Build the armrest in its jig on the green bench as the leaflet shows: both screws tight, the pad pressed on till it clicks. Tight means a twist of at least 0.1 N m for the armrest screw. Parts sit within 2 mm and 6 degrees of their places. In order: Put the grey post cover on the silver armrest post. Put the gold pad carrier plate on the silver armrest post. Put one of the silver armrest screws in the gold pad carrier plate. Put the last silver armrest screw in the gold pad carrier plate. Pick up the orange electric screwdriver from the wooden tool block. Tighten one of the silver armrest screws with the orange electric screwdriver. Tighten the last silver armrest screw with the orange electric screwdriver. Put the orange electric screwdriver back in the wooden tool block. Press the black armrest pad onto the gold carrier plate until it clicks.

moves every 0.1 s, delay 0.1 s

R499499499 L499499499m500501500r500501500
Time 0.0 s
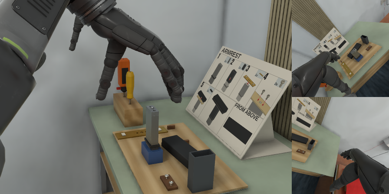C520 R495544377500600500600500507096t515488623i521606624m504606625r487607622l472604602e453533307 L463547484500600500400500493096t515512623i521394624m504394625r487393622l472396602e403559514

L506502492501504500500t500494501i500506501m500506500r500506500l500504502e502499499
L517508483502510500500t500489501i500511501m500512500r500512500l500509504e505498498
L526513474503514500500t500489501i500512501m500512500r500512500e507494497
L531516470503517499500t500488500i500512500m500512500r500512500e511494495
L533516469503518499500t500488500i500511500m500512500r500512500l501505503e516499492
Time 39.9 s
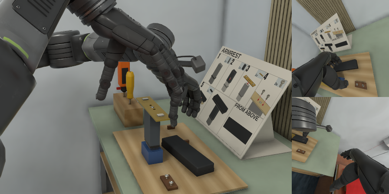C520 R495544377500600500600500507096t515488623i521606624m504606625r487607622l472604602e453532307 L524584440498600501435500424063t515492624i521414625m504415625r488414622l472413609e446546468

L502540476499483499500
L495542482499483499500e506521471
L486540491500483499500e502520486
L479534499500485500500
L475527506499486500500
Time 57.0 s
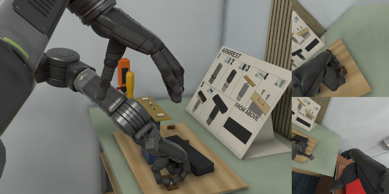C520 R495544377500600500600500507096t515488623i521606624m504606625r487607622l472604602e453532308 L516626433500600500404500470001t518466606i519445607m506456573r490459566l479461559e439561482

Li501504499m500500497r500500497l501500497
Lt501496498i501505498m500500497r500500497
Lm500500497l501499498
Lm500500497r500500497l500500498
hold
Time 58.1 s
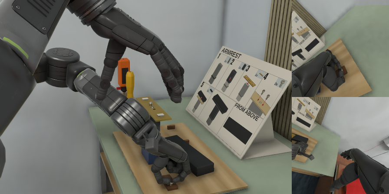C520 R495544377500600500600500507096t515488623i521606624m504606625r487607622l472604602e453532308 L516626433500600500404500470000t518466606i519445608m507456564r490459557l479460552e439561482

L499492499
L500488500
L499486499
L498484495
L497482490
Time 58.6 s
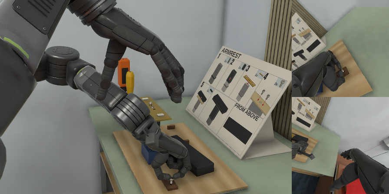C520 R495544377500600500600500507096t515488623i521606624m504606625r487607622l472604602e453532308 L516622432500600500404500470001t517466606i519445608m507455563r490458556l478459551e439559483

L496473486
L495463483e504482494
L493455487e503477496
L492452494e499476500
L491453505e495478506
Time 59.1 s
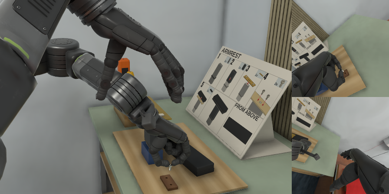C520 R495544377500600500600500507096t515488623i521606624m504606625r487607622l472604602e453533308 L514604426500600500404500470001t517466606i519445608m507455563r490458556l478459551e440549481

L491455515e490479512
L490461526
L491465534500501500500
L491474540
L492479542
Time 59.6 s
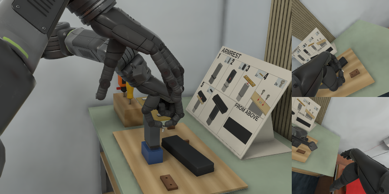C520 R495544377500600500600500507096t515488623i521606624m504606625r487607622l472604602e453532308 L510584438500600500404500471001t517466606i519445608m507455563r490458556l478459551e432542492

L493485541
L493490539e480499520
L494495535e482500517
L495498531e483502515
L496502526
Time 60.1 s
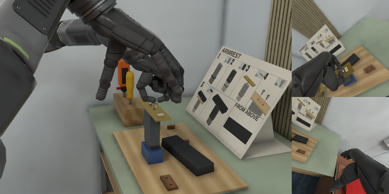C520 R495544377500600500600500507096t515488623i521606624m504606625r487607622l472604602e453533308 L507579458500600500404500471001t517466606i519445608m507455563r490458556l478459551e421542502

L497506520
L498510512
L499511504
L499507500
hold
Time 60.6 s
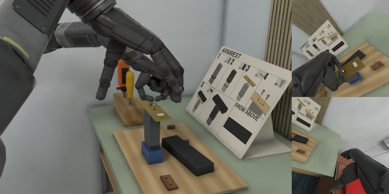C520 R495544377500600500600500507096t515488623i521606624m504606625r487607622l472604602e453533308 L506583466500600500404500471001t517466606i519445608m507455563r490458556l478459551e418544505

hold
L499499499
L500501499
L500502499
L500503499
L499504499
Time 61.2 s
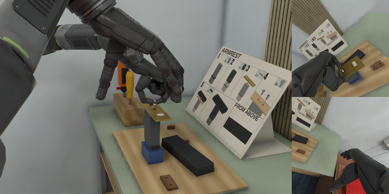C520 R495544377500600500600500507096t515488623i521606624m504606625r487607622l472604602e453533308 L506584466500600500404500471001t517466606i519445608m507455563r490458556l478459551e418545505

L499505499
L499504499
L499502499
L499498499
hold
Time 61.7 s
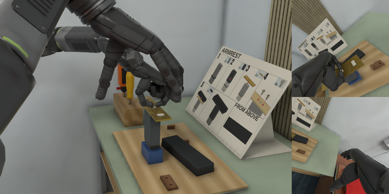C520 R495544377500600500600500507096t515488623i521606624m504606625r487607622l472604602e453532308 L506586466500600500404500471000t517466606i519445608m507455563r490458556l478459551e418546506

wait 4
Lt501496498i501503498
Lt500499500i500501500
Lt500501500i500499500
L499499498t500502500i500498500
Lt500503500i500497500
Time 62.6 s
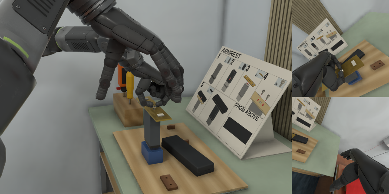C520 R495544377500600500600500507096t515488623i521606624m504606625r487607622l472604602e453533308 L506586466500600500404500471002t517466607i519445608m507455563r490458556l478459551e418546506

Lt500504500i499494500m500501502r500501501l500501501
Li499494500m500501505r500501504l500501504
Lt500501500i499495500m500502507l500501503
L499496500t500499500m500501507r500501507l501501506
L499488500m500500506r500501505l501501504
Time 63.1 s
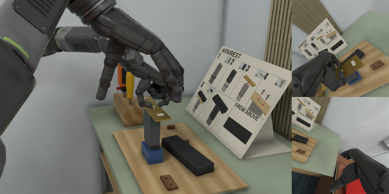C520 R495544377500600500600500507096t515488623i521606624m504606625r487607622l472604602e453533308 L506586466500600500404500471008t517470607i518437608m507457570r490459561l478460556e418546505

L498480504r500501504l501501504
L494478515r500500502
L490480529l500500501
L487483542m500500501
L485486549
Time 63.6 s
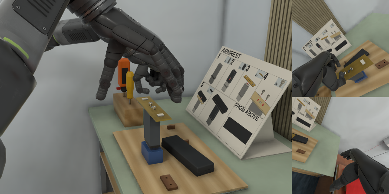C520 R495544377500600500600500507096t515488623i521606624m504606625r487607622l472604602e453533308 L503577478500600500404500471008t517469607i518437608m507457574r490460566l479461560e412544510

L484488551e472500515
L484490553e473500513
L484490552
L483491552
L483492552
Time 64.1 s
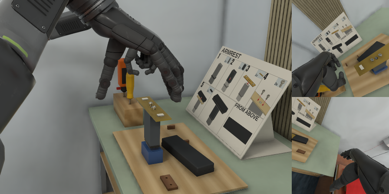C520 R495544377500600500600500507096t515488623i521606624m504606625r487607622l472604602e453532307 L495572505500600500404500471008t517469607i518437608m507457574r490460566l479461560e398545516

L484492553
L484493552
L484493551
L484492551
L484492551
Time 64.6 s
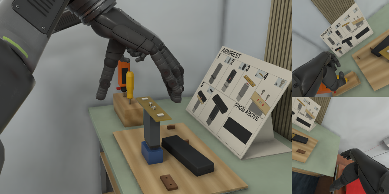C520 R495544377500600500600500507096t515488623i521606624m504606625r487607622l472604602e453532307 L488569533500600500404500471008t517469607i518437608m507457574r490460566l479461560e391547519

L484493550e498496500
L485494547e503494499
L487493542e507494497
L489496536
L492501525
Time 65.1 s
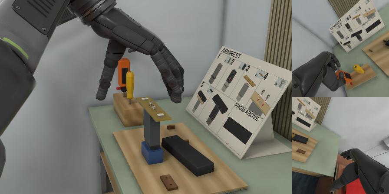C520 R495544377500600500600500507096t515488623i521606624m504606625r487607622l472604602e453533307 L481567556500600500404500471008t517469607i518437608m507457574r490460566l479461560e392545518

L494506515
L497503506
hold
hold
hold
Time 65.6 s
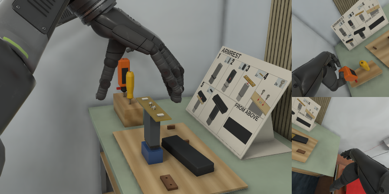C520 R495544377500600500600500507096t515488623i521606624m504606625r487607622l472604602e453533307 L480569562500600500404500471008t517469607i518437608m507457574r490460566l479461560e393544518

L499499499
Li500500501
Lt500504506i499494508m499500507r500501502
Lt500516515i499480516m498494525r500502516l501502508
Lt502532517i501466515m498469545r498483545l500496531
Lt501535510i503467507m497445541r497453553l496469547
